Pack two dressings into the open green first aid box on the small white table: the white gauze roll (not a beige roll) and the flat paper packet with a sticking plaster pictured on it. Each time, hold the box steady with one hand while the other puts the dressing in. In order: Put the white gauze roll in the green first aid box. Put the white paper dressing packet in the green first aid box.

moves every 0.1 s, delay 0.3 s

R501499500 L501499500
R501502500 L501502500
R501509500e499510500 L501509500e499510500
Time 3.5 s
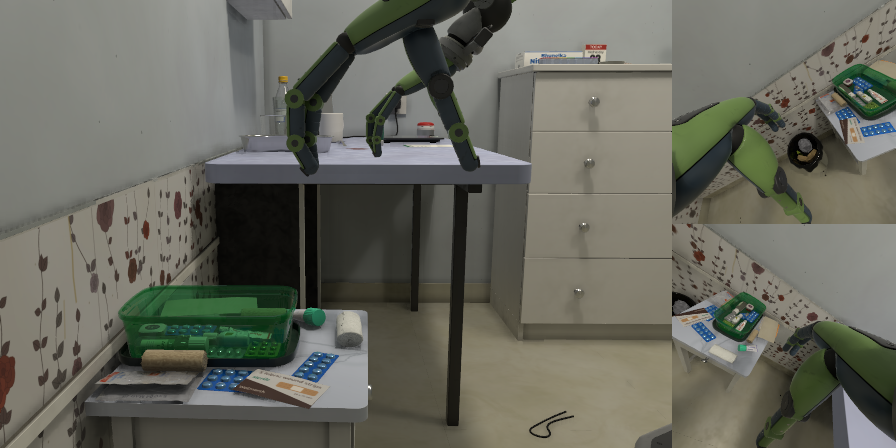C510 R534513503500600500400500501118t515472641i523610644m506610644e623386505 L512507381500600500600500499118t515527641i523390644m506390644e611392375

R501518499e498519500 L501518500e498520500
R501527499e498527500 L501527499e498528500
R501531500e497531501 L501531499e497531500
R501531500e497531501 L501532499e497531500
R501527500e499529500 L501527500e499529500
R500518500e502523498 L501518500e502523500
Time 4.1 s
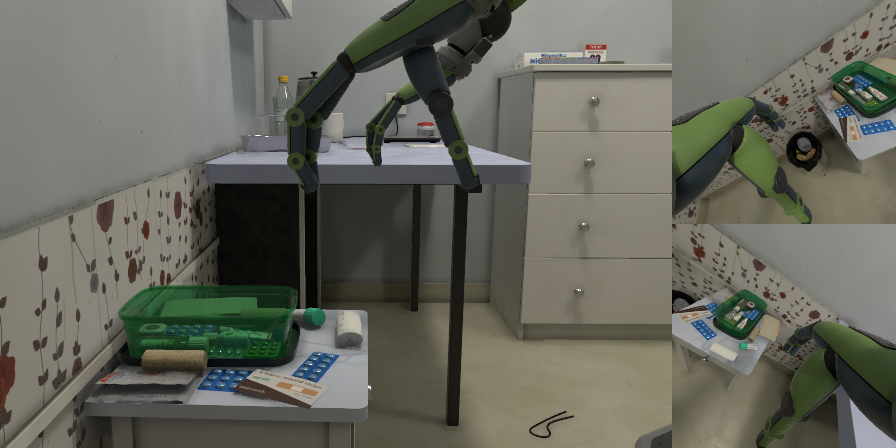C510 R534518503500600500400500501118t515472641i523610644m506610644e623391506 L512512381500600500600500499118t515527641i523390644m506390644e611396375

hold
hold
hold
hold
R497504495t500503501i500497500m500497500 L495504508499506504500t500497501i500503500m500503500
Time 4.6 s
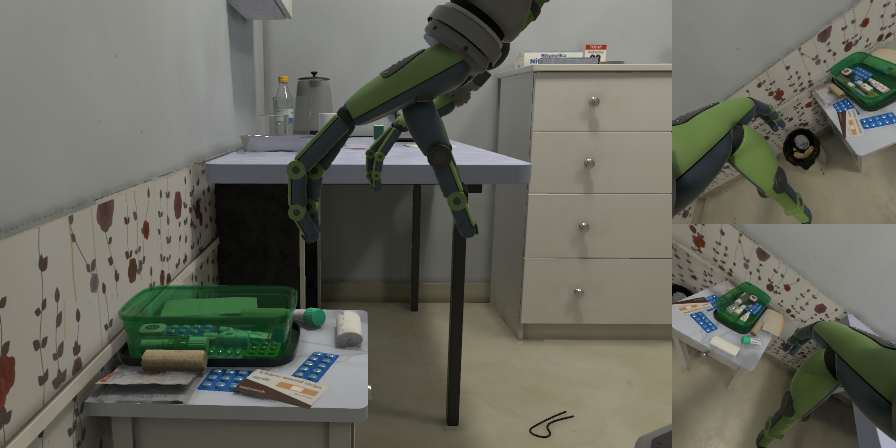C510 R534528503500600500400500501118t515472641i523610644m506610644e623401505 L512522381500600500600500499118t515527641i523390644m506390644e611406375

R493509490t500508502i500491500m500491500 L489508516498513508500t500492502i500509500m500509500
R490513485500500501500t500510502i500488500m500488500 L485513523497519511500t500490502i500512500m500512500
R489515484t500510503i500488500m500488500 L484514525497521512500t500491503i500512500m500512500
R488514484t500511501i500488500m500488500 L484513527497521513500t500490501i500512500m500512500
R488514484500499501500t500510500i500488500m500488500 L484513527498521513500t500491500i500512500m500512500
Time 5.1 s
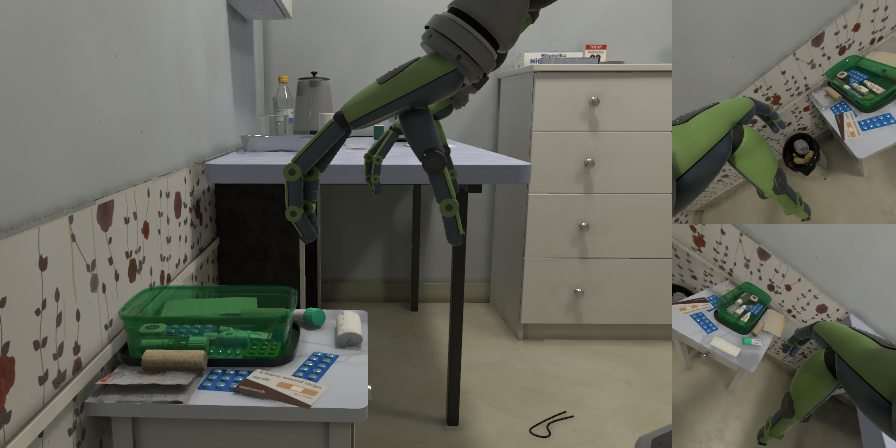C510 R533529502500600500400500501116t515476642i523606644m506607644e622402505 L510523383497600499600503494115t515524642i523394644m506394644e610407374

R488514485i500488500m500488500 L483513527498521513500i500512500m500512500
R489515484t500505500i500488500m500488500 L483513525498521513500t500495499i500512500m500512500
R488514484t500503498i500490500m500489500 L483513525498521513500t500497498i500512500m500512500
R488515484500500501500t500508499i500495500m500495500 L484514525498521513500t500491500i500512500m500512500
R488515484t500508501i500497500m500497500 L483514525498521513500t500491501i500512500m500512500
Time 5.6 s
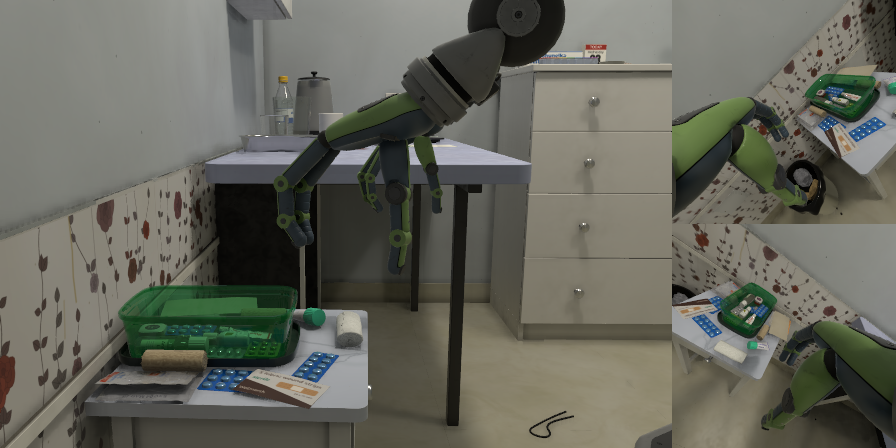C510 R528536495499600500400499501080t515489646i523584644m506585644e615406501 L502530394478598498591519462081t515512646i523416644m506416644e603413365

R488514484500500502500t500509501 L483514525498521513500t500491501i500505500m500505500
R488514484t500501500i500498500 L483514525497521513500t500489501i500504500m500504500
R489514484t500503501i500496499m500497499 L483514525497521513500t500488501
R488515484500499501500t500504501i500499500m500499500 L483514525497521513500t500488501
R488514484t500504501i500499500 L483515525498521513500t500498500i500503499m500502499
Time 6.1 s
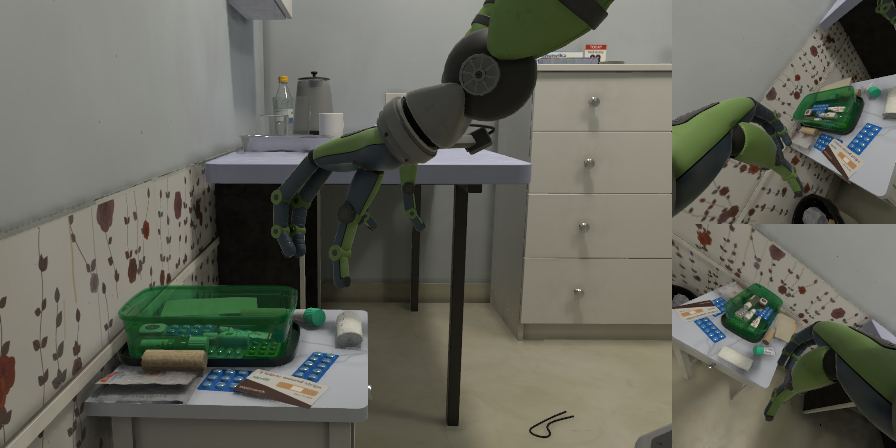C510 R523542489498600500400498501061t515500645i523576644m506576644e608411497 L495535404463593502574531440053t515500645i523432644m506432644e594424356

R488515485t500507501i500497500m500498500 L482514524498522513500t499499500i500500499m500501500
R488515485t500502500i500501500m500501500 L482514524498522513500t499498500i500499500e479551478
R488514484500500501500m500501500 L482514523498521513500e480551483
R489514484i500503500 L482514524497521513500t500498500
R488514484 L482515524497521513500
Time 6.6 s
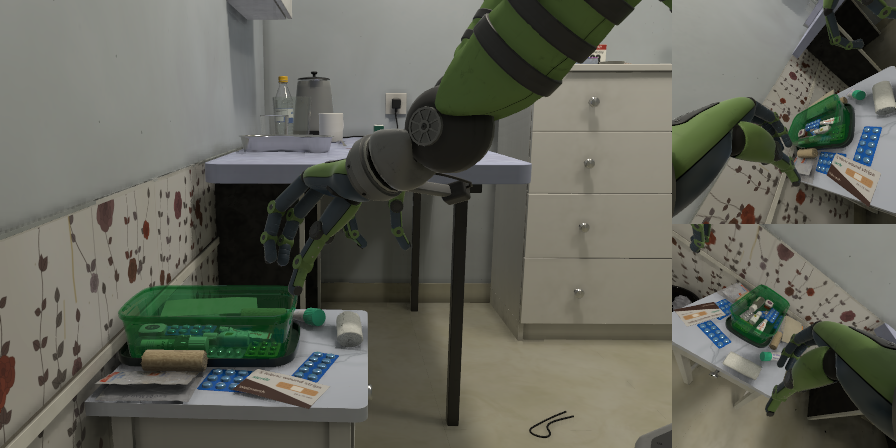C510 R518548483497600500400497500052t515507646i523572644m506574644e602416493 L486541415448585513543539419038t515487646i523435643m506434643e585439347

R488515484500499501500 L482515524497521513500
R488515484 L482516524497521513500
R488514485 L482515524497521513500
R488514485500500501500 L482515524497521513500
R488514485 L482514524497521513500
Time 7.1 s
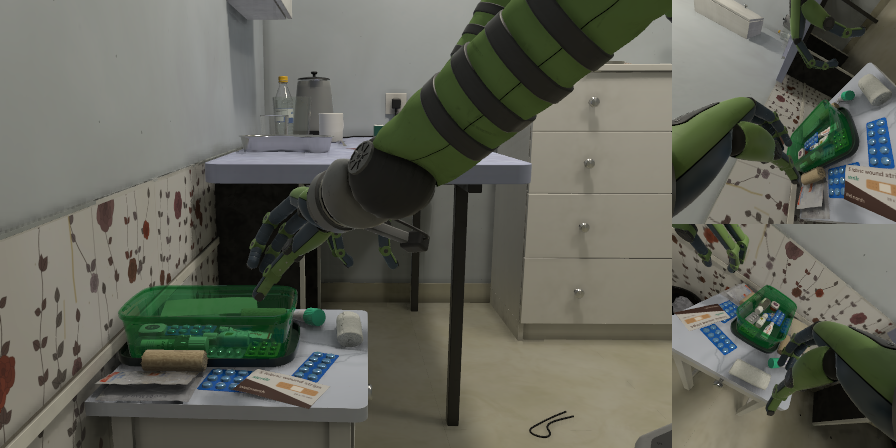C510 R513554476497600500400497499054t515506646i523575644m506575644e596422487 L477546425439575526511540409036t515485646i523433644m506434644e578457345

R488514484500500502500 L481515524496521513500
R489514485 L482514523496520512500
R492510489 L488510517497515509500
hold
hold
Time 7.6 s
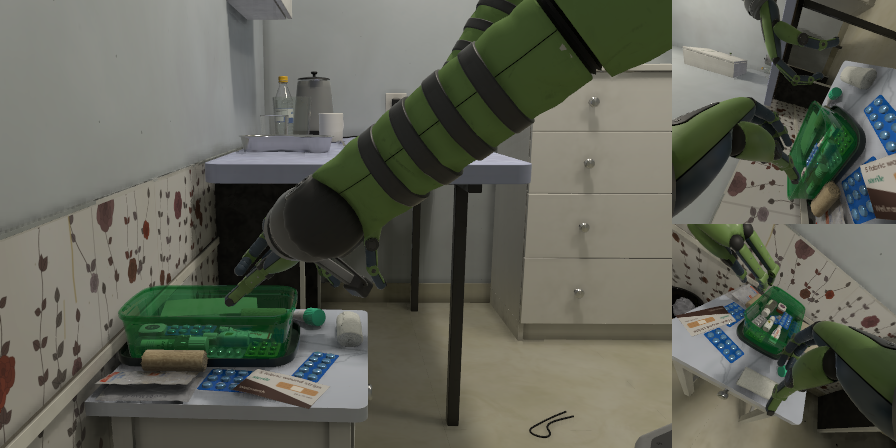C510 R508560470495600500400495499054t515506646i523575644m506575644e591428482 L469552436437566541478535409036t515485646i523433644m506434644e572470359

hold
hold
hold
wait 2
R501498500 L501498500
hold
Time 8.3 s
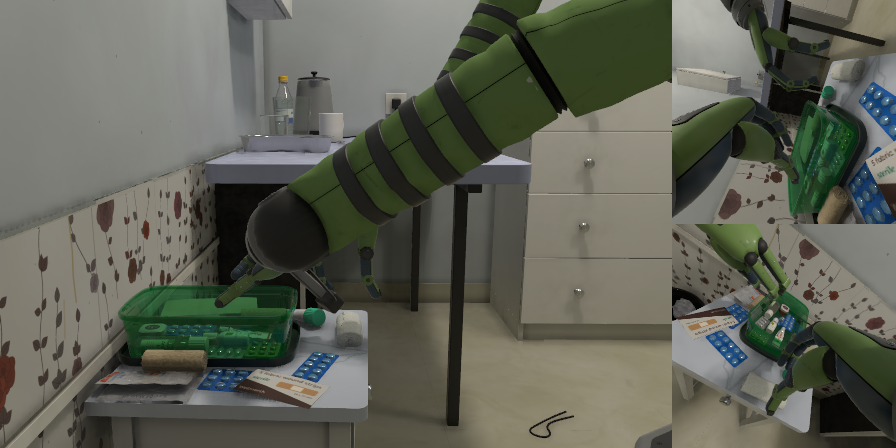C510 R506563468495600500400495499054t515506646i523575644m506575644e589431480 L467554439437563546466532411036t515485646i523433644m506434644e570480367

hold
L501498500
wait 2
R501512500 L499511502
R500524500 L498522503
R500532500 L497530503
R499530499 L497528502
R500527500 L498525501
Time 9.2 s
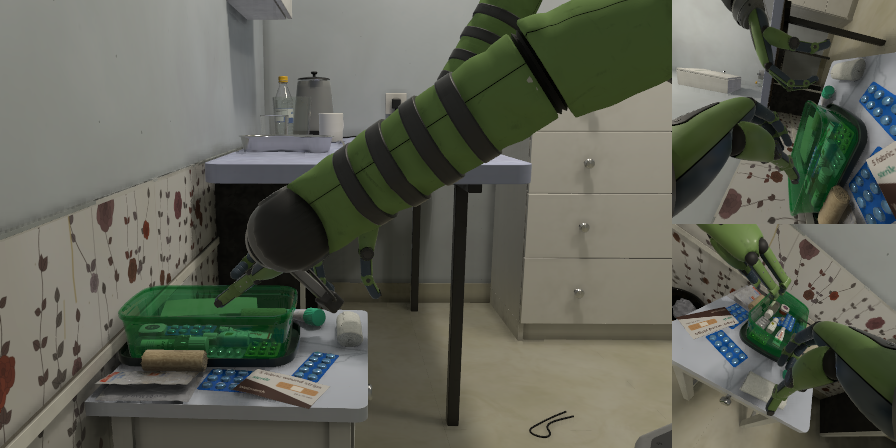C510 R506564468495600500400495499054t515506646i523575644m506575644e589431480 L467555439437563546467532411036t515485646i523433644m506434644e570480367

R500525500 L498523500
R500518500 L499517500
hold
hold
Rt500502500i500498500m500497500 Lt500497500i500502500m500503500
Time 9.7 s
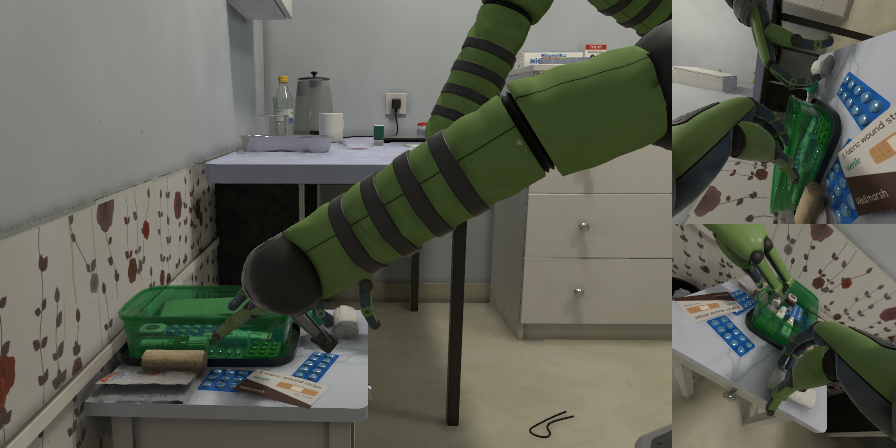C510 R506576468495600500400495499054t515506646i523575644m506575644e584440481 L465566440438563546466532411036t515485646i523433644m506434644e570492371

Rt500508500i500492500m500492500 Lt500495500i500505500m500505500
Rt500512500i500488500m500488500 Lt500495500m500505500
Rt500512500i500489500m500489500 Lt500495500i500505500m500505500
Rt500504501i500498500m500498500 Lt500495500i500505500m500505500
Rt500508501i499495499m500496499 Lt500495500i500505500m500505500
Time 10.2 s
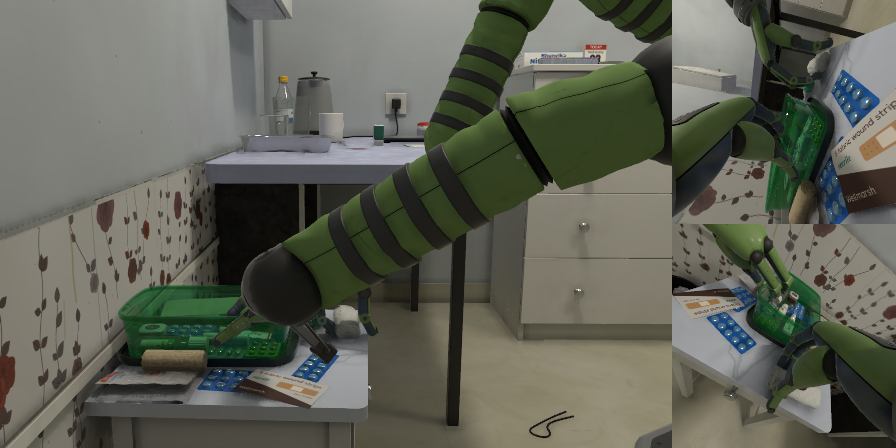C510 R505578468495600500400495499043t515512646i523570644m506570644e582442481 L465568440437563546467532411029t515481647i523437644m506438644e570495372

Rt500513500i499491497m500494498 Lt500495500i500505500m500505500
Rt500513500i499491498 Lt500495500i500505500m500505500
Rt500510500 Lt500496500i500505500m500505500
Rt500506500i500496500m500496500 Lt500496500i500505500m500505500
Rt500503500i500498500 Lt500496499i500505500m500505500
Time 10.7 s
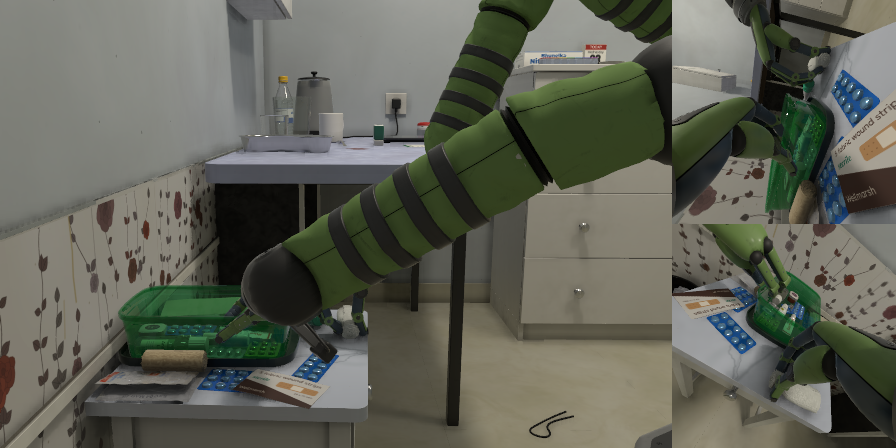C510 R505577468495600500400495499020t515525647i522559642m506561643e582442481 L465568440437563546467532411014t515474647i523444644m506445644e570495372

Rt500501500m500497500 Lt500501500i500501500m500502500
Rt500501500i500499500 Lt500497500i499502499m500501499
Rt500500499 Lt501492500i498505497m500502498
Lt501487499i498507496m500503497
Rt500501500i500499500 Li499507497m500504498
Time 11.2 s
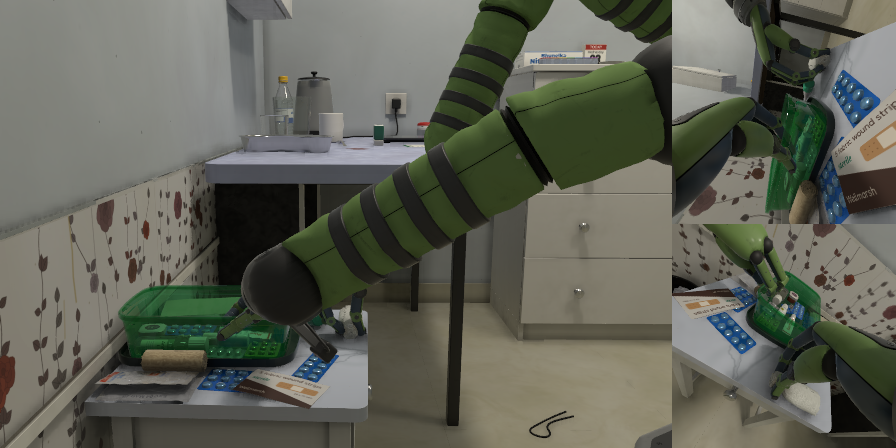C510 R505577468495600500400495499017t515526647i523557643m506559644e582442481 L465568440437563546466532411006t515471646i523449644m506450645e570495372

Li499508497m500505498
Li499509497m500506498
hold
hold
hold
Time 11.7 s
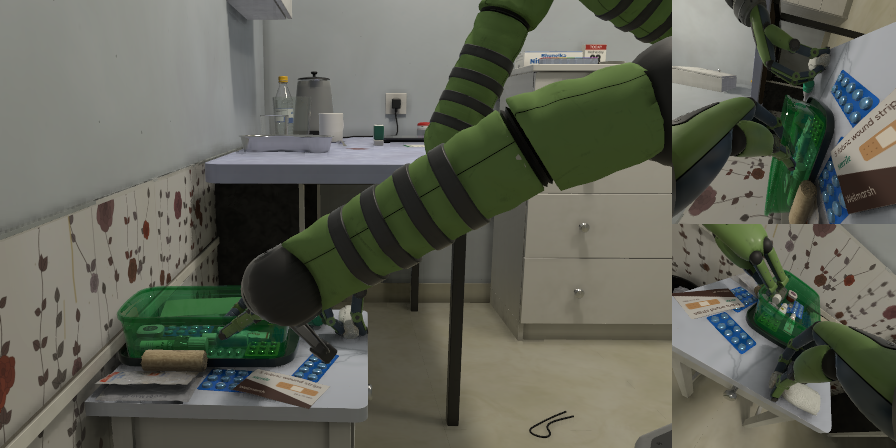C510 R505578468495600500400495499020t515524647i523558644m506559644e582442481 L465568440438563547466532411002t515467646i523449644m506451644e570495372

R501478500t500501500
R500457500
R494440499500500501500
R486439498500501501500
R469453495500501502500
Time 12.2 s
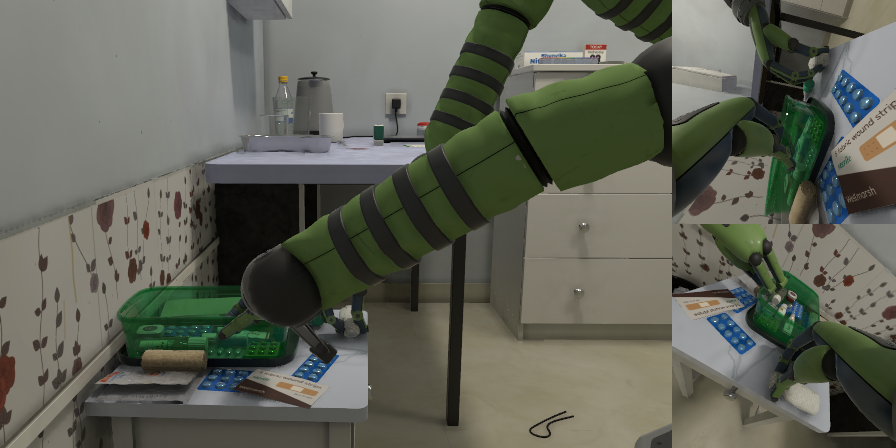C510 R505575468495600500400495499020t515523647i523558644m506559644e583441481 L465568440438563547466532412002t515467646i523450644m506451644e570495372

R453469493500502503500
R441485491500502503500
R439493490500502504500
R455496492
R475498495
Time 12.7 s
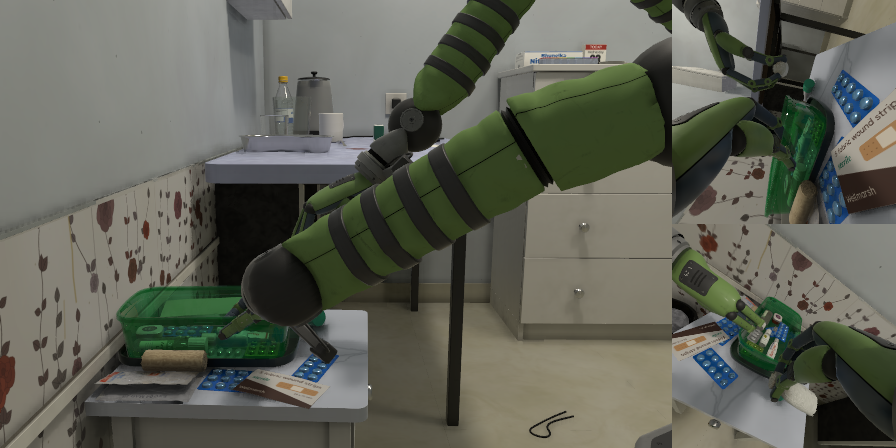C510 R495556466492600500400492500020t515523647i523558644m506558644e590431475 L465568440437563547466532412002t515467646i523450644m506451644e570495372

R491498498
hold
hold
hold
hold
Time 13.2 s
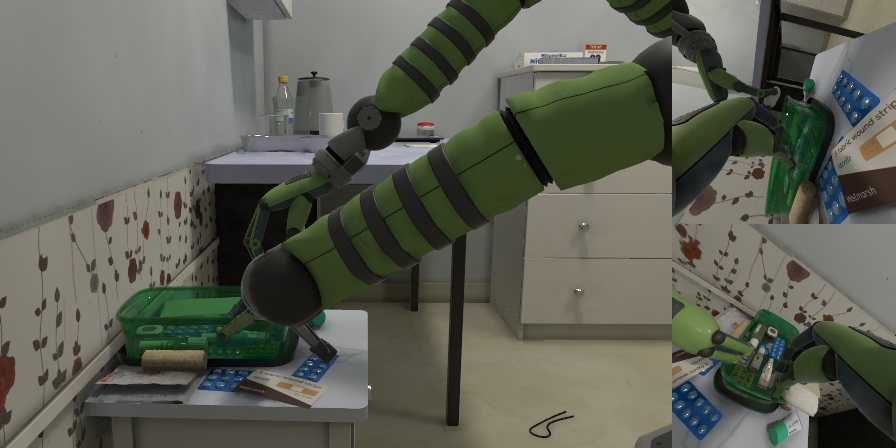C510 R481555464490599500401490502020t515523647i523558644m506558644e585441468 L465568440437563547466532412002t515467646i523450644m506451644e570495372

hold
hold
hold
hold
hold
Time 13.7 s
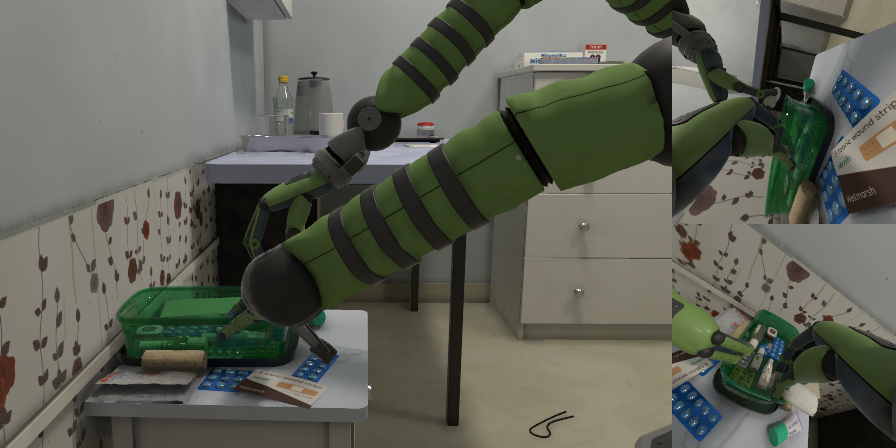C510 R481555464489599500401489502020t515523647i523558644m506558644e585441468 L465568440437563547466532412002t515467646i523450644m506451644e570495372

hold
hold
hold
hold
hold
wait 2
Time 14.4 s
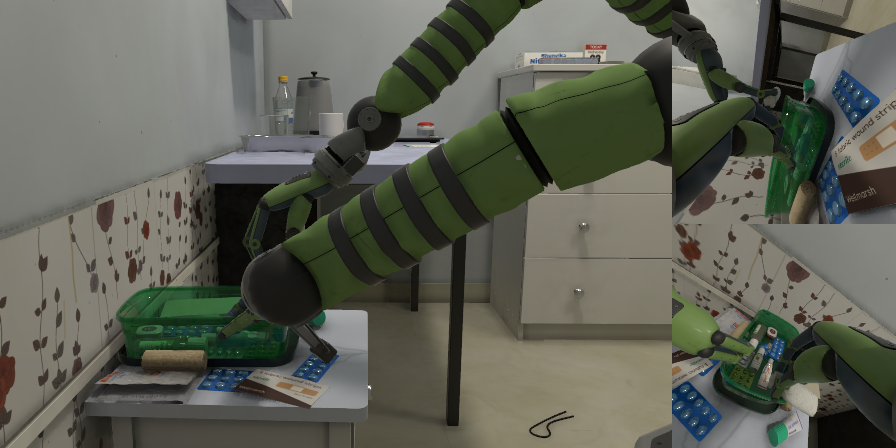C510 R481555464489599500401489502020t515523647i523558644m506558644e585441468 L465568440437563547466532412002t515467646i523450644m506451644e570495372

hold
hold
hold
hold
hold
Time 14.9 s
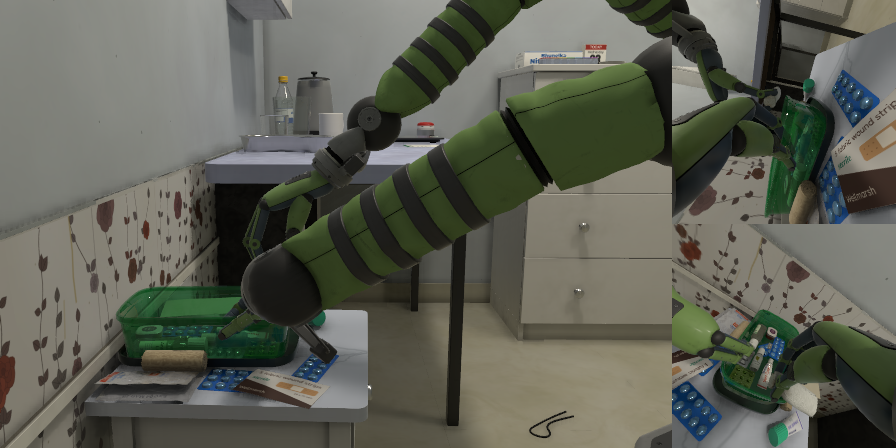C510 R481555464489599500401489502020t515523647i523558644m506558644e585441468 L465568440437563547466532412002t515467646i523450644m506451644e570495372

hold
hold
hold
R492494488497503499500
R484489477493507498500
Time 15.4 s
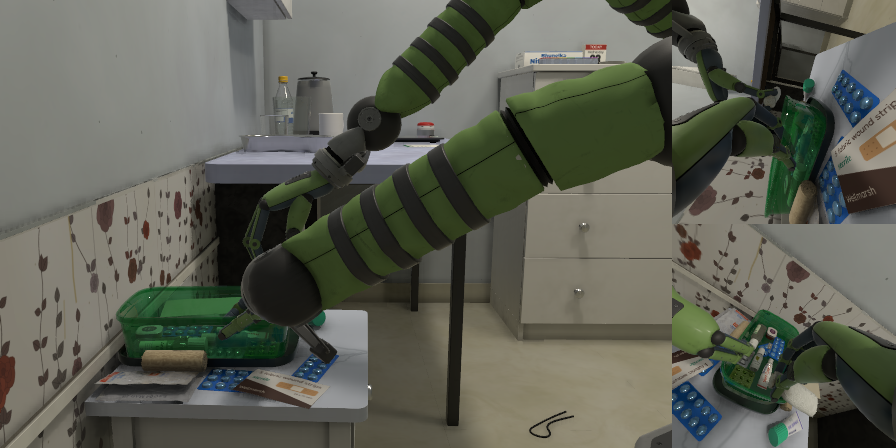C510 R481555464489599500401489502020t515523647i523558644m506558644e585441468 L465568440437563547466532412002t515467646i523450644m506451644e570495372

R476487467490509498500
R474490468490510498500
R480502477493507499500
R489515489496504500500
R496527500
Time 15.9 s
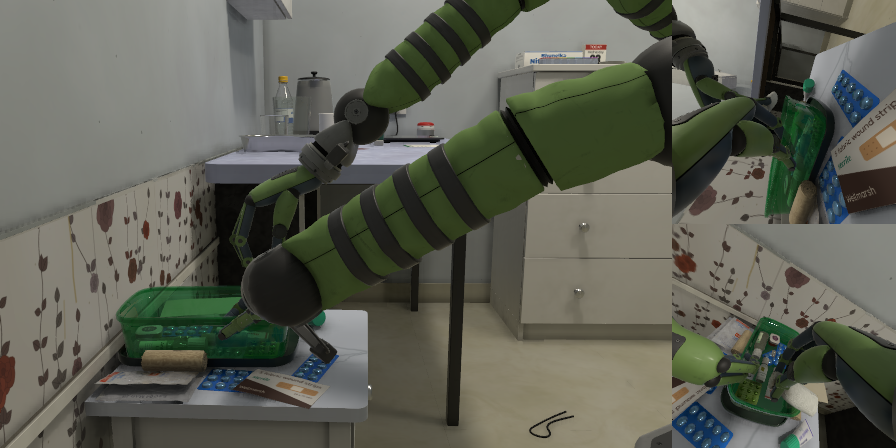C510 R476552457491599494401492509020t515523647i523558644m506558644e585444462 L465568440437563547466532412002t515467646i523450644m506451644e570495372

R499534507 Lt500488499i498509497
R500535505
R501533502
R501527499
R501523498i501500500m500499500
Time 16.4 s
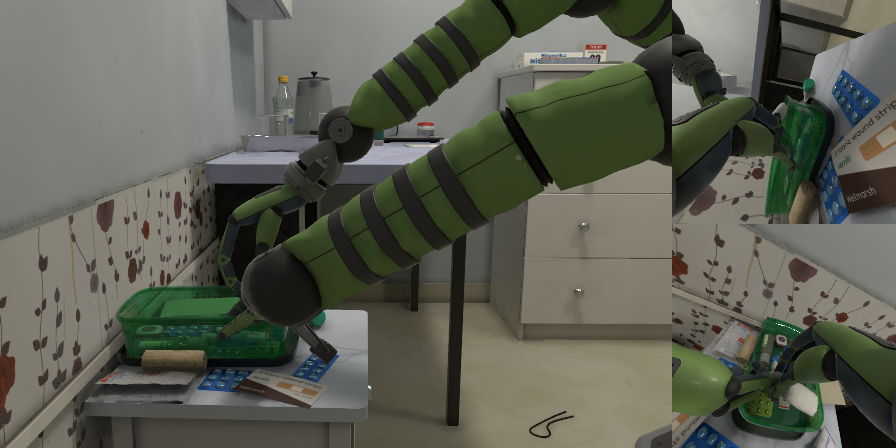C510 R471559453492599489401493515020t515523647i523558644m506558644e582454458 L465568440437563547466532412002t515467646i523450644m506451644e570495372

R500514498t500499500i500502500m500501500
Rt500496500i500505500m500504500
Rt500494500i500506500m500506500
Rt500495500i500505500
hold
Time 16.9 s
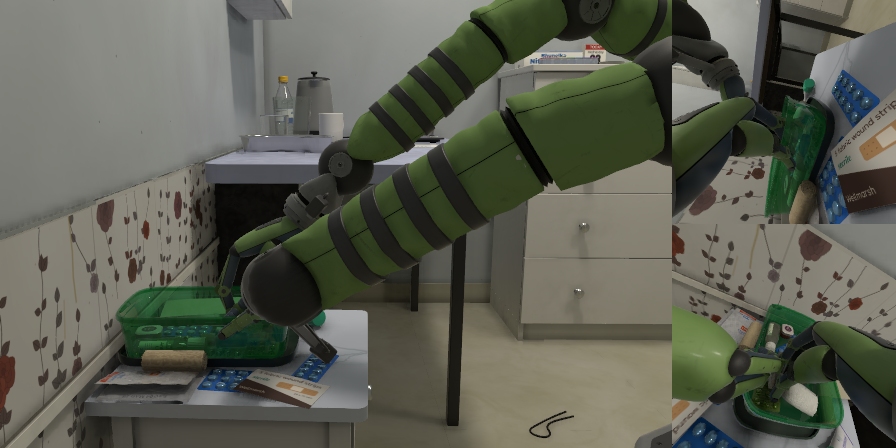C510 R471571453491599489401493514022t515522647i523559644m506560644e579461459 L465568440437563547466532412001t515467646i523450644m506451644e570495372

R501499501t500499500
hold
hold
hold
hold
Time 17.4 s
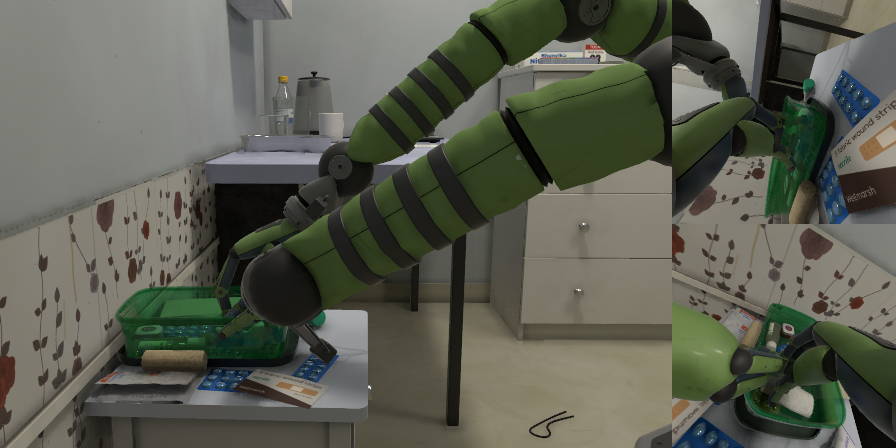C510 R471571453491599489401493515033t515517647i523565644m506565644e579462459 L465568440438563547466532412001t515467646i523450644m506451644e570495372

R501476506
R501456512t500499500i500501500m500502500
R500445518501497502500
R502453520502494503500t500499500i500501500 Lt500491499i499507497m500504498
R502469517503488506500 Lt500497500i500502499m500501500
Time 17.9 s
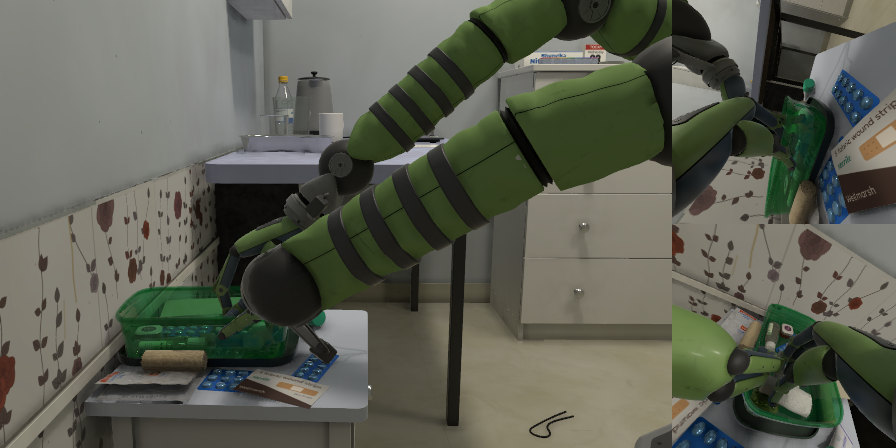C510 R471568454491599489401493515034t515517647i523565644m506565644e579461460 L465568440438563547466532412001t515467646i523450644m506451644e570495372

R502483513505484509500 Lt500501500i500499500m500499500
R502493508505480511500 Lt500501500i499499500m500499500
R502496506506479512500 L502496500t500502500i499498499m500498499
R501496505506479512500e496502549 L507478497t500502501i500498500m500498500e499476487
R501496505506479513500e497513572 L513460493501500499500i500498500m500498500e500453475
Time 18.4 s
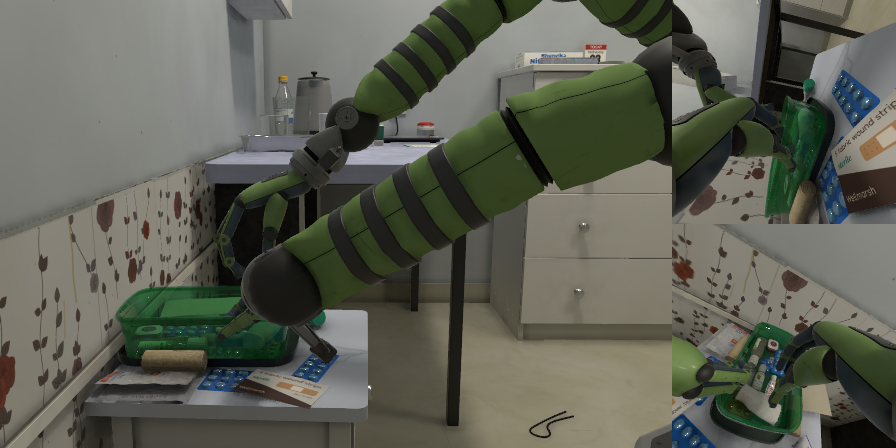C510 R471554461486599492401486501036t515516647i523566644m506567644e581447472 L465568440437563547466532411004t515469646i524448645m507450644e570495372

R502497505506478513500e498520575 L521457483505497495500t500508500i500493500m500492500
R502497508506476514500e500527584 L528468474509495490500t500514500i500489500m500487500
R501496510506476514500 L533483467513493486500t500518499i500485500m500484500
R501497508505477513500 L534491463515492484500t500518499i500484500m500483500
R501499508505478512500 L534498462516492483500t500517498i500483500m499483500
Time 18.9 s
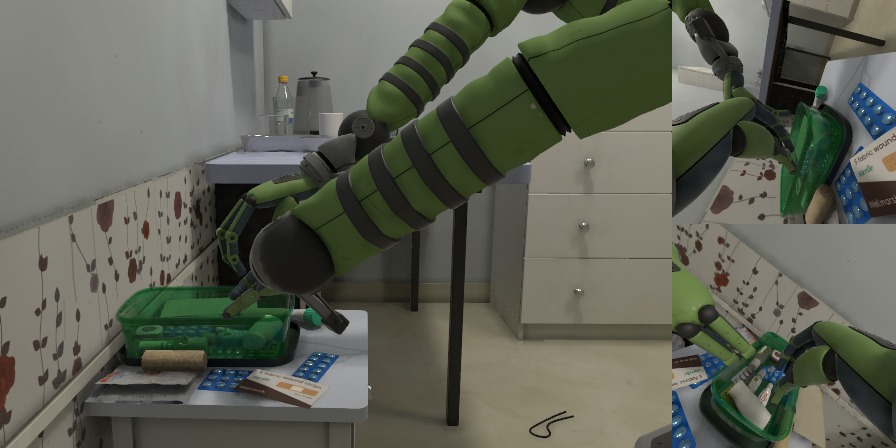C510 R471554462474596494407473476036t515516647i523566644m506567644e580447496 L468559438438563547468534412012t515472647i523445644m507446644e570483365

R501501508505478512500 L532503463516492483500t500515498i500485500m499484500
R501501509505479513500 L527509468516492483500
R502502509505479513500 L522513473516491484500
R501501510505479513500 L517518479516491484500
R501500510506479512500 L514522483516491484500
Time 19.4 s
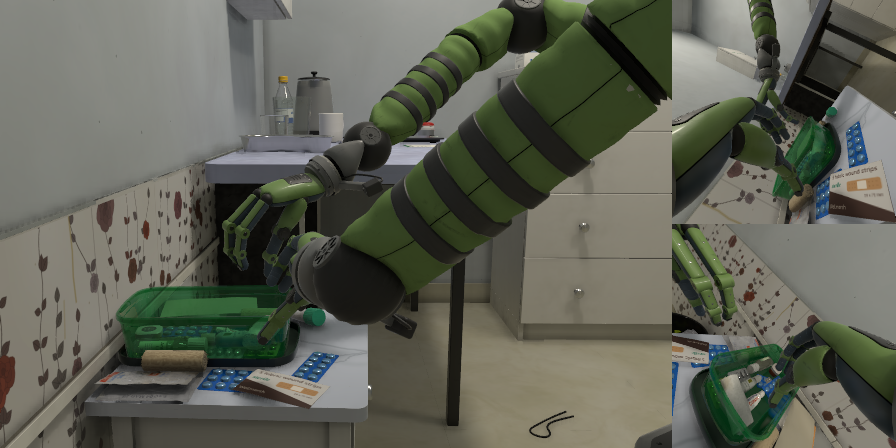C510 R471553465458590491428461443036t515516647i523566644m506567644e582460523 L482556423447566553489557419069t515501645i523417644m506417644e574473345

R500500511506479512500 L512526484515491483500
R501500511506479512500 L511528485515491483500
R501501511506479513500 L510529486516491484500
R501501511505479513500 L509528487515492485500
R500501511505478513500 L507521490511494489500
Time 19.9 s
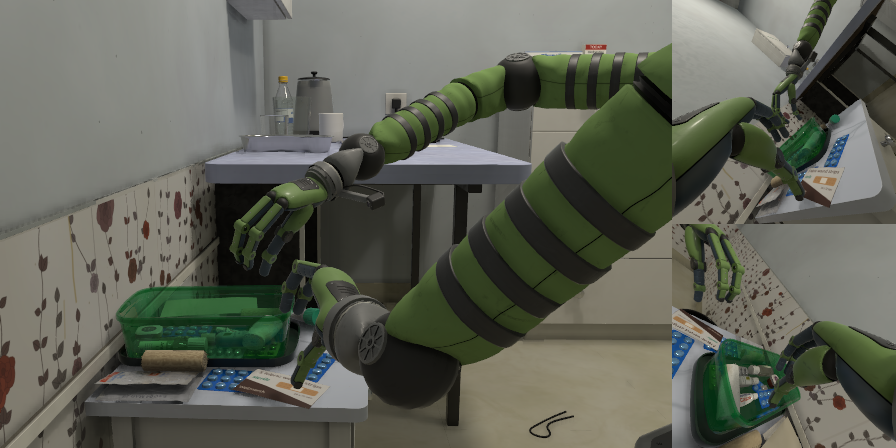C510 R470553468447583485455457422036t515516647i523566644m506567644e587484543 L489564415454565561513573433074t515504644i523415644m506414644e577480335

R500501510505478512500
R500500509506478512500
R501500500500500500500 L500499500500500500500
hold
hold
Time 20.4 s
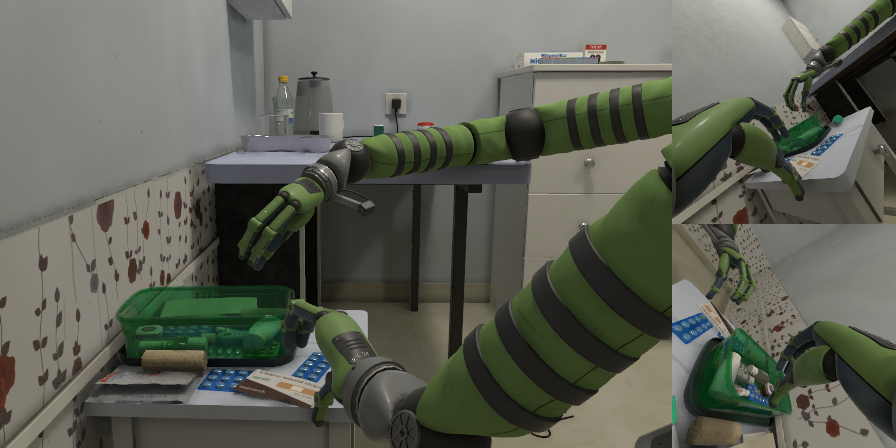C510 R470552472440576476483458411036t515516647i523566644m506567644e592509546 L492573412459561567531579447074t515504644i523415644m506414644e578490331

R501500500
hold
R501499500500500500500
Re498496499
hold
Re497489500
L501498500
